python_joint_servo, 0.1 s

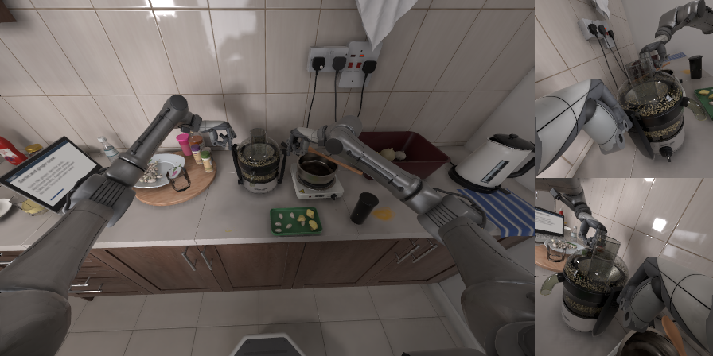R joints 46 46 -35 104 64 -51 22, 724 -121 185, 10 41 -91, 79 52 33, 0, tips 22 47 87, 19 49 133, 6 47 80, -11 44 71. L joints 60 34 -26 67 96 -72 -30, 776 112 186, -10 -41 -91, -46 83 -32, 0, tips 22 -47 87, 20 -42 130, 7 -47 80, -11 -44 72. Torso joints 796. Base. Head -3 43. Camera 141 -5 599, 73 -4 -68, -5 -100 0
right.servo_j([0.810, 0.800, -0.614, 1.824, 1.118, -0.897, 0.378])
right.gripper.move(0.000)
right.move_thumb(0.022, 0.047, 0.087)
right.move_index(0.019, 0.049, 0.133)
right.move_middle(0.006, 0.047, 0.080)
right.move_ring(-0.011, 0.044, 0.071)
left.servo_j([1.056, 0.585, -0.462, 1.175, 1.671, -1.254, -0.518])
left.gripper.move(0.000)
left.move_thumb(0.022, -0.047, 0.087)
left.move_index(0.020, -0.042, 0.130)
left.move_middle(0.007, -0.047, 0.080)
left.move_ring(-0.011, -0.044, 0.072)
torso.move(0.796)
base.move(0.000, 0.000, 0.000)
head.move(-0.051, 0.749)

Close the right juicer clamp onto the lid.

right.servo_j([0.820, 0.781, -0.623, 1.822, 1.098, -0.899, 0.394])
right.move_thumb(0.023, 0.048, 0.087)
right.move_index(0.018, 0.053, 0.135)
right.move_middle(0.006, 0.046, 0.081)
right.move_ring(-0.011, 0.044, 0.072)
left.servo_j([1.050, 0.580, -0.467, 1.200, 1.663, -1.242, -0.496])
left.move_thumb(0.022, -0.047, 0.086)
left.move_index(0.019, -0.046, 0.131)
left.move_middle(0.007, -0.046, 0.081)
left.move_ring(-0.010, -0.043, 0.072)
